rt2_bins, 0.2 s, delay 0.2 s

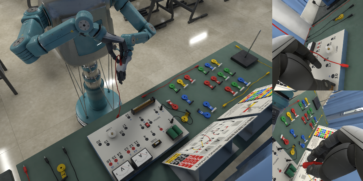R 534 -37 441, 45 -4 -89, 8 100 0, 4, tips 16 35 124, 25 54 126, 6 55 125. L 463 12 214, 20 -7 -98, -60 78 -18, 17, tips 15 -24 125, 15 -69 125, 6 -43 74. Base. Camera 1113 -382 1026, -51 39 -77, 59 81 1

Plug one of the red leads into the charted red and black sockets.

0 128 128 162 128 128 128 255 128 128 128 128 128 128 128 128 128 128 109 134 150 115 107 211 128 128 128 128 128 128 128 128 128 128 128 128
